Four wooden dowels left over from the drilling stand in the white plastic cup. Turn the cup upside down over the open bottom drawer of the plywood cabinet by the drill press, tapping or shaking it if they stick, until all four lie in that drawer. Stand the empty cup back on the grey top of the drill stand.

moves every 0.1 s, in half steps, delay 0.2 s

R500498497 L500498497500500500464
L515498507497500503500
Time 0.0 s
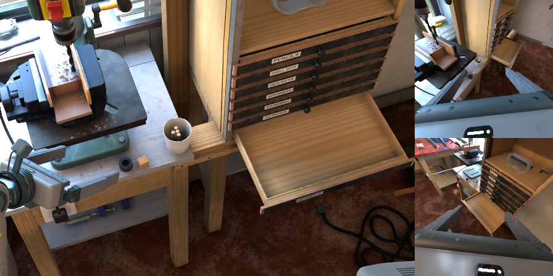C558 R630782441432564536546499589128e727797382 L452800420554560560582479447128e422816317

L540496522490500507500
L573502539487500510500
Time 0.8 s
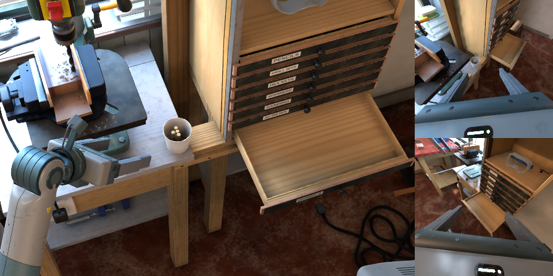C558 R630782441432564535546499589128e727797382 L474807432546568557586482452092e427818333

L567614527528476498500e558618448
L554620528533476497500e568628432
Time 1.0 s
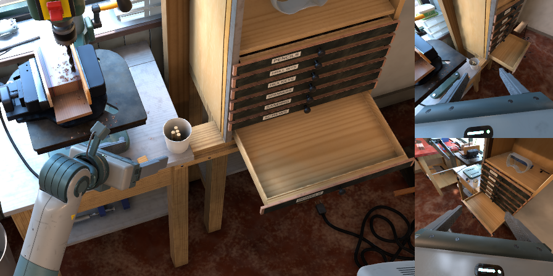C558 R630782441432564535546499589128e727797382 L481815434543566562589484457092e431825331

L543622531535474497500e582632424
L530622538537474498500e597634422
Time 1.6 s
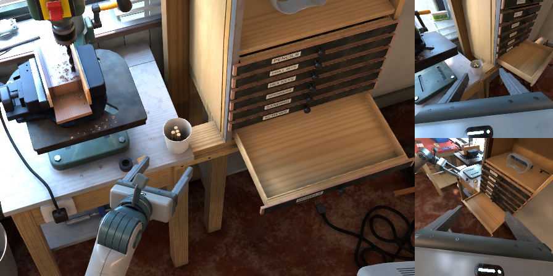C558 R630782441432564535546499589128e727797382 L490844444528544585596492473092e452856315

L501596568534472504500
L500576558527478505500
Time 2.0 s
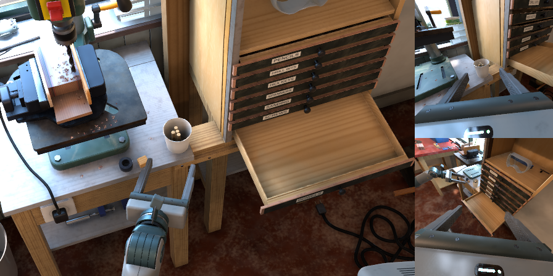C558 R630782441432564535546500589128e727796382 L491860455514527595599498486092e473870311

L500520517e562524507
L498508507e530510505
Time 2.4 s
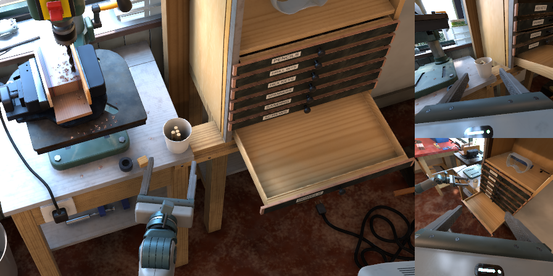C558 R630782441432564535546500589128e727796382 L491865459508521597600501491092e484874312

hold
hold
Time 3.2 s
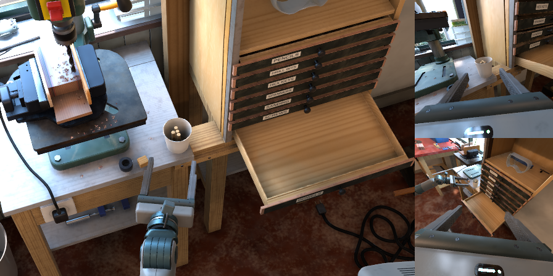C558 R630782441432564536546499589128e727796382 L491865459508521597600500492092e485874312

L499500501501500499497
L504502524e523504527
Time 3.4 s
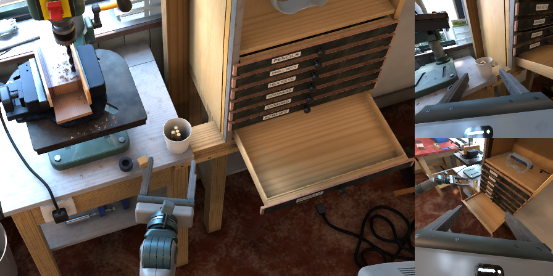C558 R630782441432564535546499589128e727796382 L491865459508521597600500492092e484874312

L507506551500500500497e535502555
L511512584e536496584
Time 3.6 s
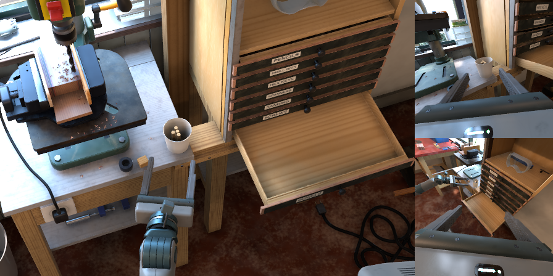C558 R630782441432564536546499589128e727796382 L491865460508521598600500492089e485874312

L512516605500500500497e526486600
L512518605e517480599
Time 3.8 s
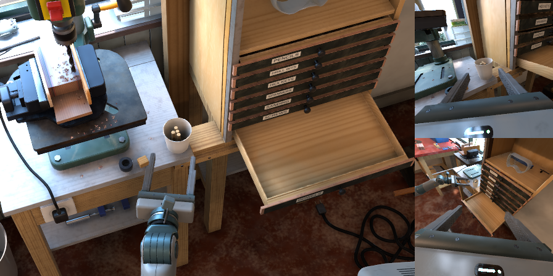C558 R630782441432564536546499589128e727796382 L492866466508521598600500492086e488875318

L510518595499500499497e512476591
L507514574e508478572
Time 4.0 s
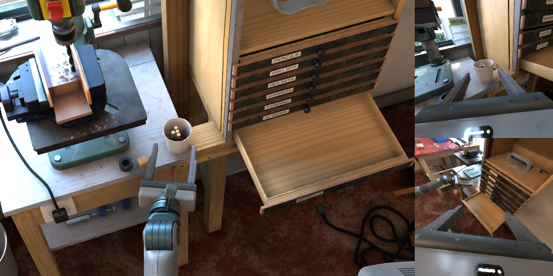C558 R630782441432564536546500589128e728796382 L493868477508520598600500491080e490873326

L504510554e507482554
L502504531500500500500e503490533
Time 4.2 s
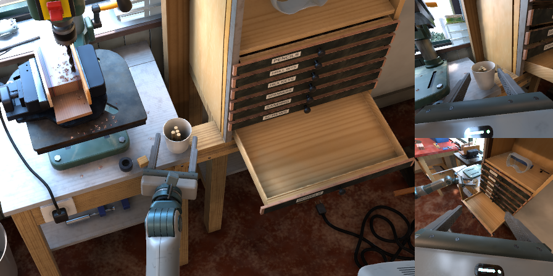C558 R630782441432564536546499589128e728796382 L494869483508521597600500491080e490871333

Le502494517
hold
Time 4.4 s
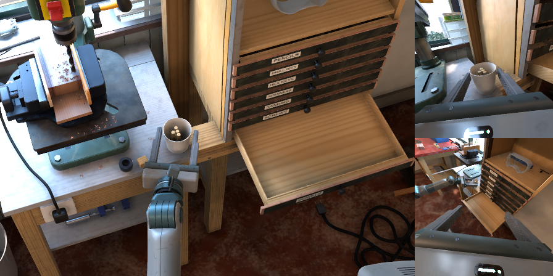C558 R630782441432564536546499589128e727796382 L494869485508521597600500491080e491870336

L499498499500500500497
hold
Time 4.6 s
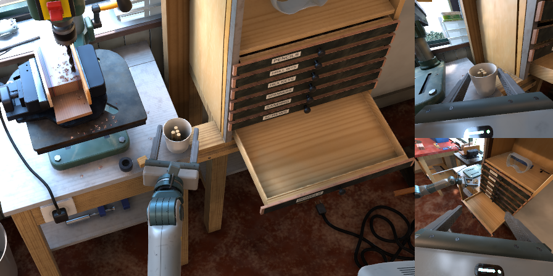C558 R630782441432564536546499589128e727796382 L494870486508521597600500491080e491870336

L499498499500500500497
hold
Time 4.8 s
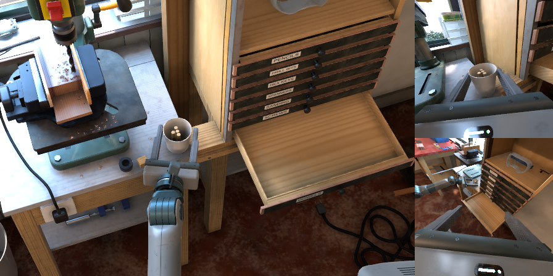C558 R630782441432564536546499589128e727796382 L494870486508521597600500491074e491870336

L499496499501500499497
hold
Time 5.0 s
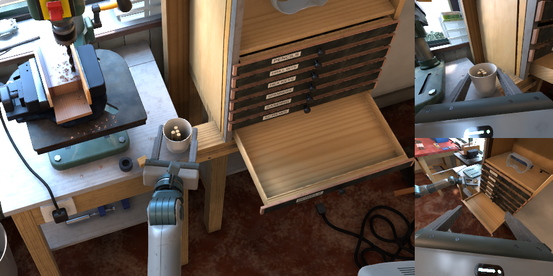C558 R630782441432564536546499589128e727796382 L494870486508521597600500491074e491870336

L500498497500500500497
hold
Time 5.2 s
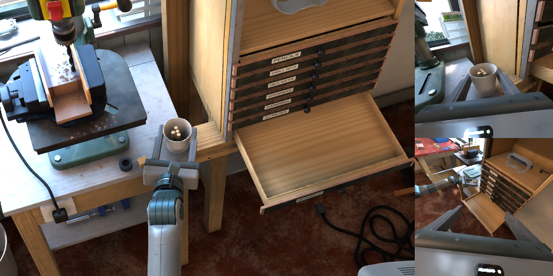C558 R630782441432564535546500589128e727796382 L494869486509521597600499491071e491870336

L500498497500500500497
hold
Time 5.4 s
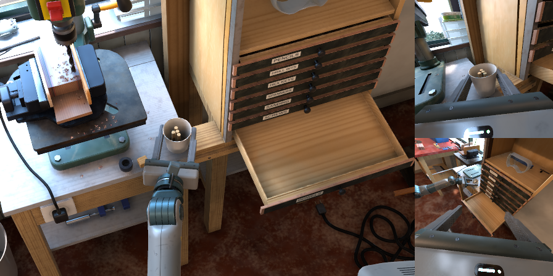C558 R630782441432564535546499589128e727796382 L494869486509521597600500491069e491870336

hold
hold
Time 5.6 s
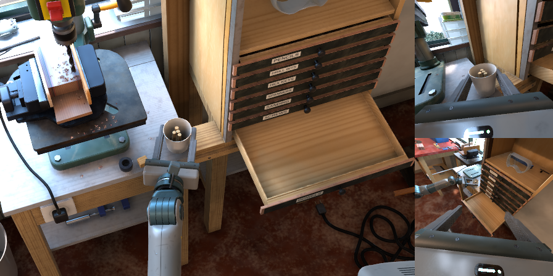C558 R630782441432564535546499589128e727796382 L494869486509521597600499491068e491870336

L504478493500504497500
L513456485499508493500
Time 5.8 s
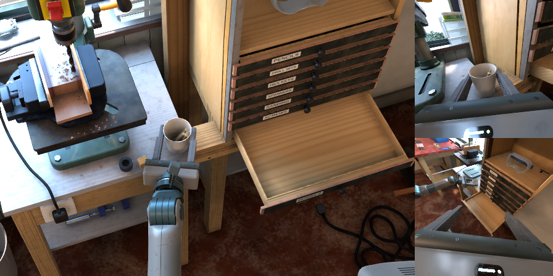C558 R630782441432564535546499589128e727796382 L494869486509521597600499491067e491870336

L532432467499516484500
L552426450496524476500
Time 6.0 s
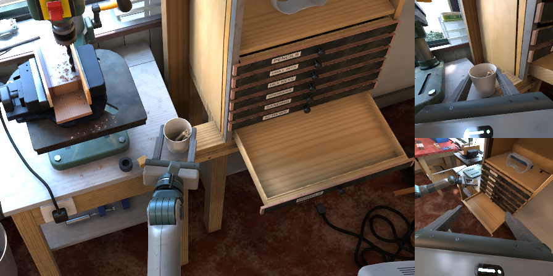C558 R630782441432564535546500589128e727796382 L495867485510521597599498490067e490870336

L569430437494528470500
L582438433492532466500
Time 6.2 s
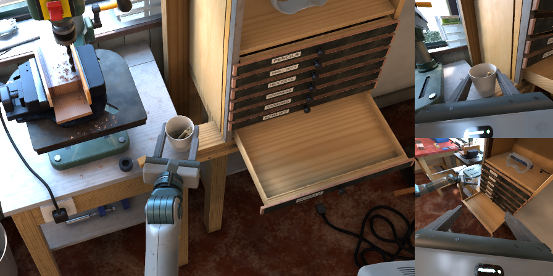C558 R630782441432564535546500589128e727796382 L498862482516521596599493485067e487869335

L591448433490532466500
L598454437487530463500
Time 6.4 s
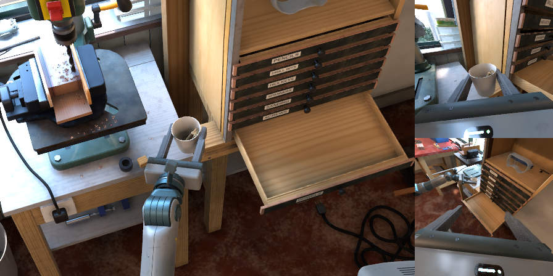C558 R630782441432564535546499589128e727796382 L504857477526521594596484478067e483869333

L609460443482528464500
L619464451480526464500
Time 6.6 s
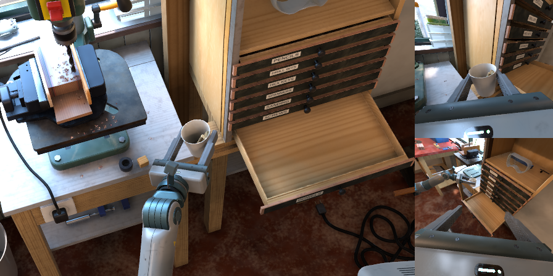C558 R630782441432564535546499589128e727796382 L511853472535521591592474470067e481869331

L628468464477522464500
L635474476473518465500
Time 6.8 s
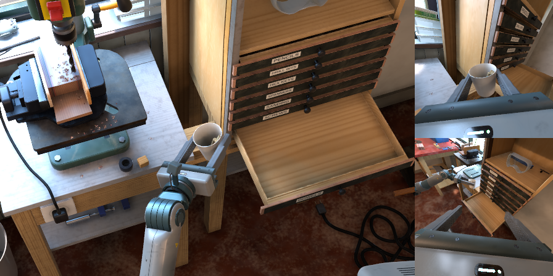C558 R630782441432564535546499589128e727796382 L521850468544522587587463466067e483869332

L637478491471514467500
L640482502471512470500
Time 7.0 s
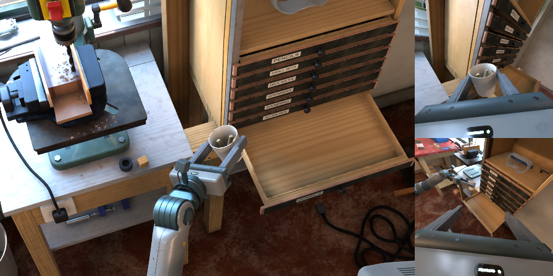C558 R630782441432564536546499589128e727796382 L531848466551523583580453464067e487870334

L640486510471512472500
L640492516471510472500
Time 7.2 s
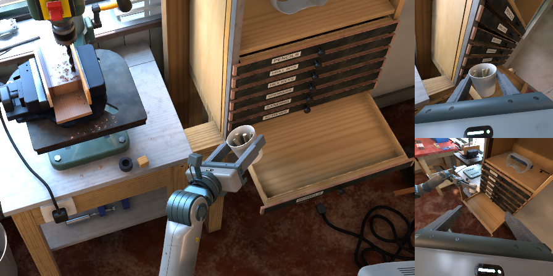C558 R630782441432564535546499589128e728796382 L542847466555525579575443466067e494870339

L638498518470508474500
L637502516470506474500
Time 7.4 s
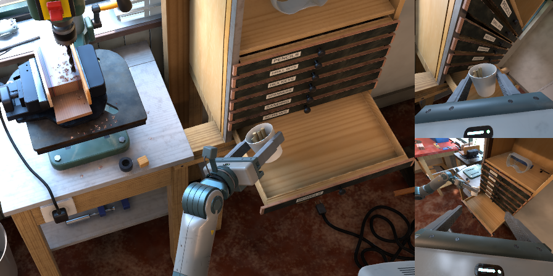C558 R630782441432564535546499589128e728796382 L553846468560527576569435469067e501869344

L626508513472504477500
L610512511475502480500
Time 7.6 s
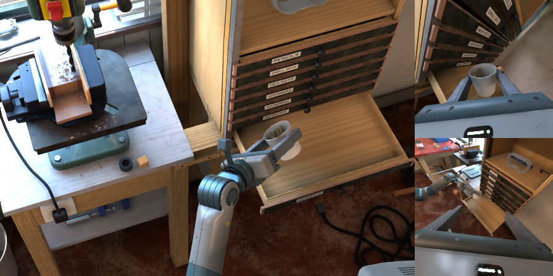C558 R630782441432564535546499589128e728796382 L564846469563529572563428473067e508868348

L586514506482502484500
L565512504486500488500
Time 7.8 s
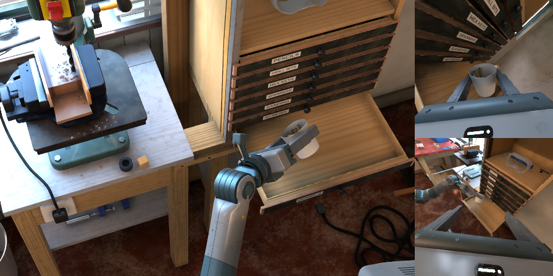C558 R630782441432564535546499589128e728796382 L574847471566530569559422478067e515868350

L537508501
L518504499
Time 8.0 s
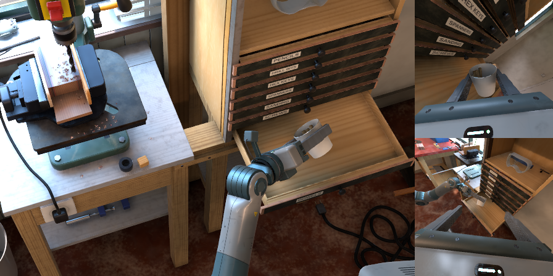C558 R630782441432564536546499589128e728796382 L580849471567530568556419481067e520867351

hold
L501498499499500499500
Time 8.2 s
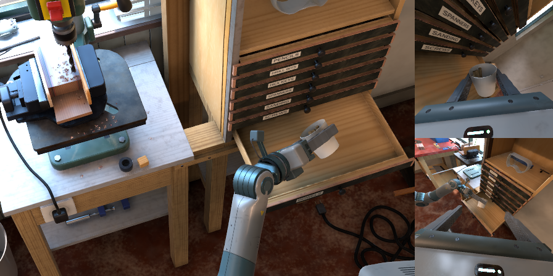C558 R630782441432564536546499589128e728796382 L582849472567531567555418483067e522867352

hold
L499496499
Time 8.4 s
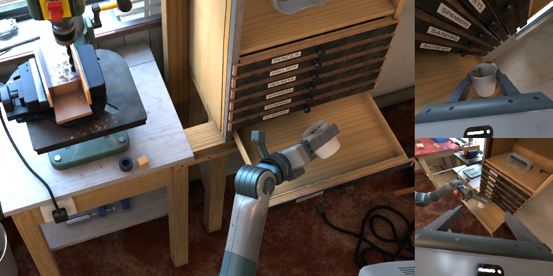C558 R630782441432564536546499589128e728796382 L582849472567531567555418483067e522867351

L499496496497498497500
L499496496486492486500e494500503
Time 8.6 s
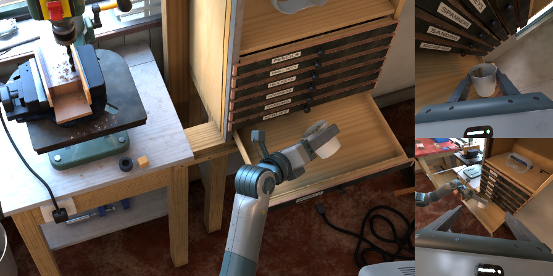C558 R630782441432564536546499589128e728796382 L583849472567531567554418484067e522867352

L499496496471486470500e499500501
L499496499454478452500e497498503
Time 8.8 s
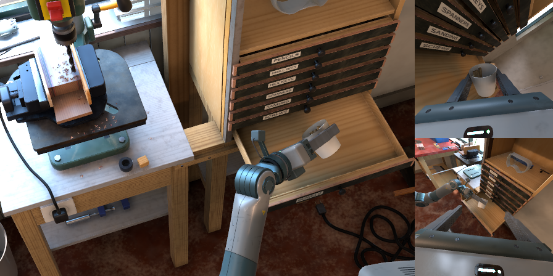C558 R630782441432564535546499589128e728796382 L583849471567531567553416486067e522867352

L500496497441474441500e500498503
L500496497432470432500e497498503
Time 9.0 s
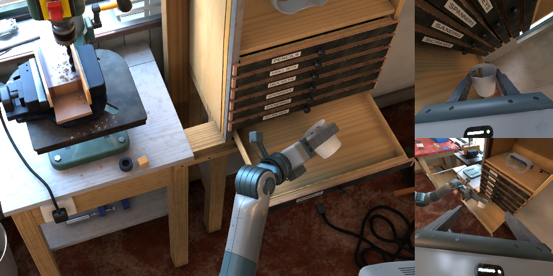C558 R630782441432564535546499589128e728796382 L582849472567531568544410498067e522867352

L500496497430468429500e496498504
L499498499431468430500e500498503
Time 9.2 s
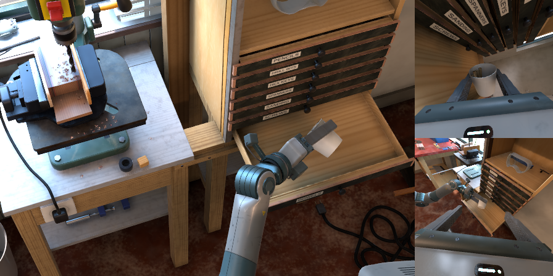C558 R630782441432564536546499589128e728796382 L583849472567531567526405517067e522867352

L499498499434468433500e501498501
L499498496436470436500e503498503
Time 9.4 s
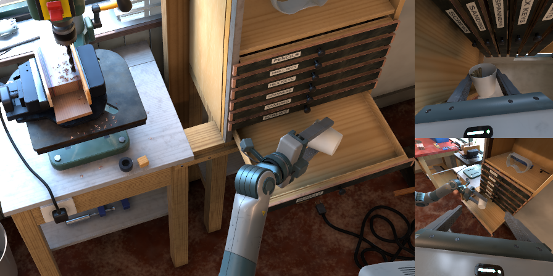C558 R630782441432564535546499589128e728796382 L583849472567531567506407537067e522867352

L499498496438472438500e504498502
L499498496442474442500e501498504
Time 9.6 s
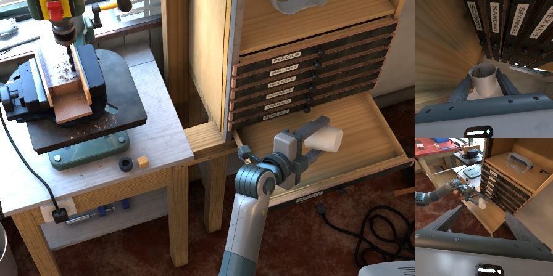C558 R630782441432564535546499589128e728796382 L582849472567531568486416552067e522867352

L499496499446476446500e494498506
L499490499455478449500e491498505
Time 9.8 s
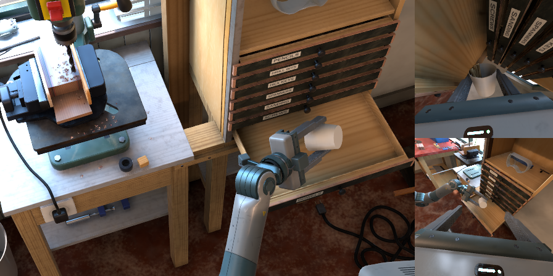C558 R630782441432564535546499589128e728796382 L583849471567531568469429563067e522867351

L499482499462482454500e500500503
L500474497470484454500e496500498
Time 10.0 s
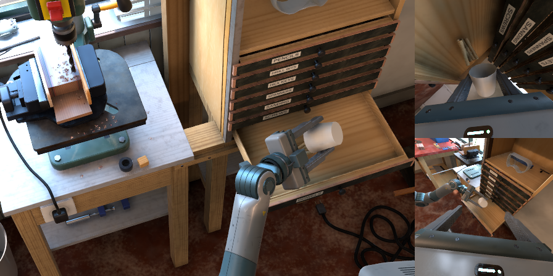C558 R630782441432564535546499589128e728796382 L582849472567531568455444570067e521867352

L500468497474486456500e502502496
L500464497478488454500e502504493
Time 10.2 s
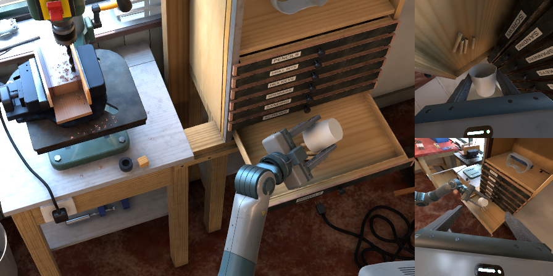C558 R630782441432564535546499589128e728796382 L582847472568529568446457572067e521867352

L499462499483490453500e496504493
L500458500486492450500e503506489
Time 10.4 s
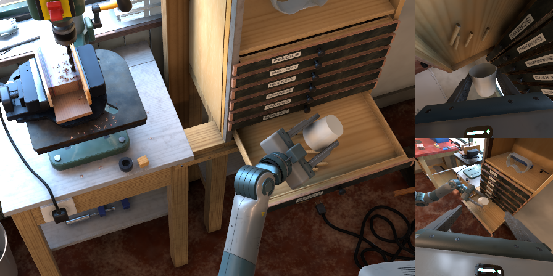C558 R630782441432564536546499589128e728796382 L583845472568525569438469572067e521867351

L500456500488494450500e496506490
L499458499493496455500e490506490
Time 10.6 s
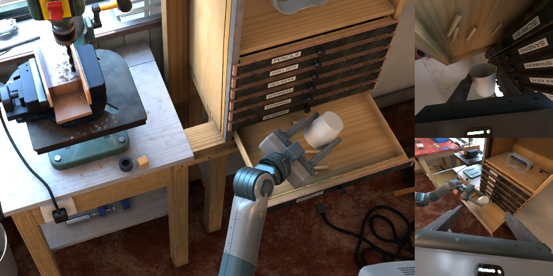C558 R630782441432564535546499589128e728796382 L583842472569519570433480572067e521868350

L499462499497496462500e489504491
L497474497498498474500e494502494
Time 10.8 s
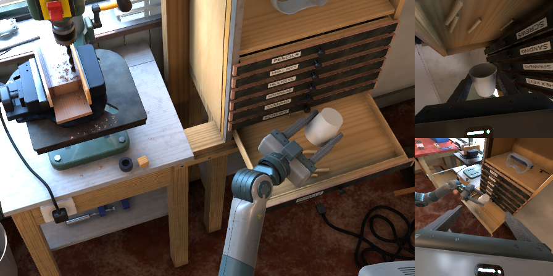C558 R630782441432564535546499589128e728796382 L583838472570511570430492571067e521868349

Le500502497
L499494496500500494500
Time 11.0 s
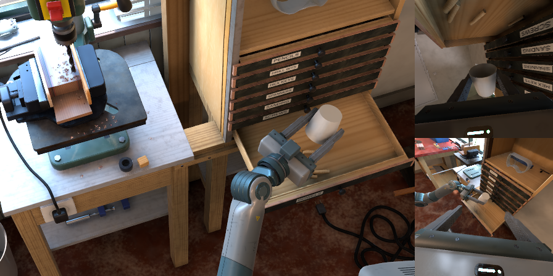C558 R630782441432564536546499589128e728796382 L583836472570505571429498571067e520869349

L500496497
hold
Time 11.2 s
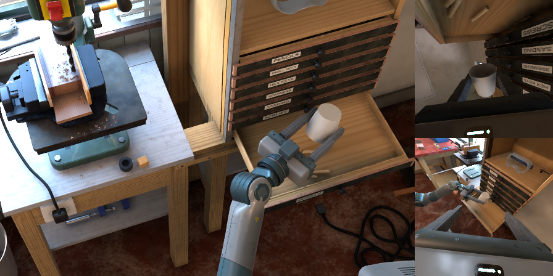C558 R630782441432564535546499589128e728796382 L583836472571504571429500571067e520869348

hold
hold
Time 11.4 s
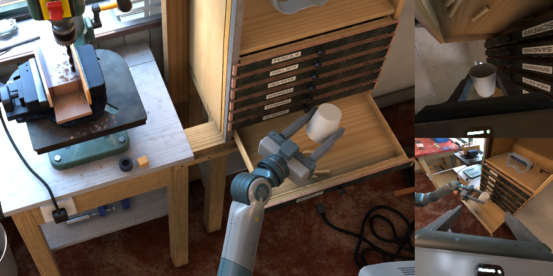C558 R630782441432564535546499589128e728796382 L583835472571504571429500571067e520869348

L499498499521500519500
L499498499541502541500
L499500499568504565500e422486516
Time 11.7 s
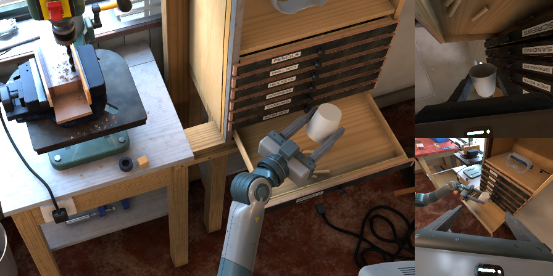C558 R630782441432564535546499589128e728796382 L583835472570504571429500571067e520869348

L497498497584504583500
L497498497595504594500e388470530
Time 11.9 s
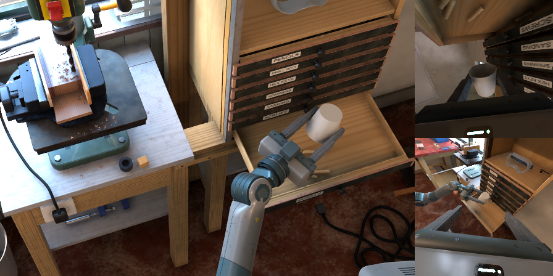C558 R630782441432564536546499589128e728796382 L583835472570504571430483570067e515868349

L499498496601504600500
L499498496602506602500
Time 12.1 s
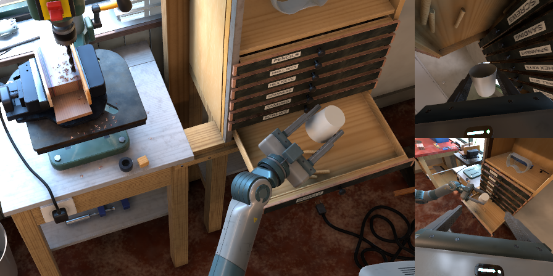C558 R630782441432564536546499589128e728796382 L583836472570503571439452563067e507866351

L499498496602506602500e391444543
L497498497597506596500
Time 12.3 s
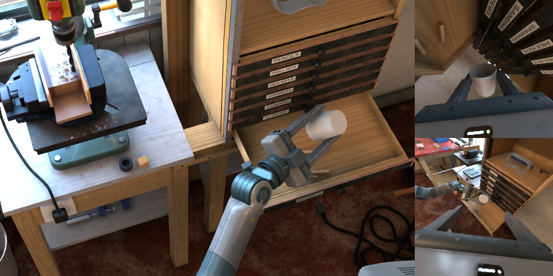C558 R630782441432564535546499589128e728796382 L583836472570503571457422546067e498863354

L493498496584506586500
L469502494562510568500e397426537
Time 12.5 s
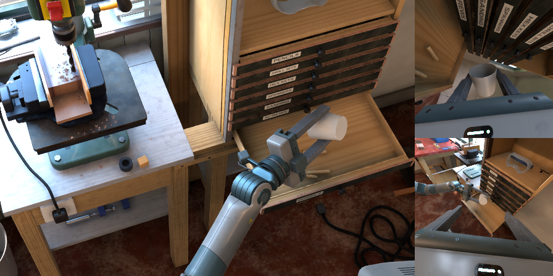C558 R630782441432564536546499589128e728796382 L583836472570503571482404522067e490859357

L437504491538512552500e372406534
L400508485523512542500e344384524
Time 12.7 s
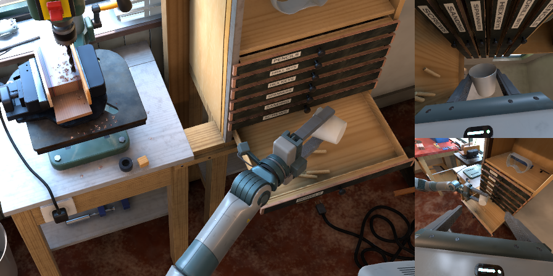C558 R630782441432564536546499589128e728796382 L582836472571503571506400499067e483855359

L376512480516512537500e336370510
L363516473519508537500e340368492
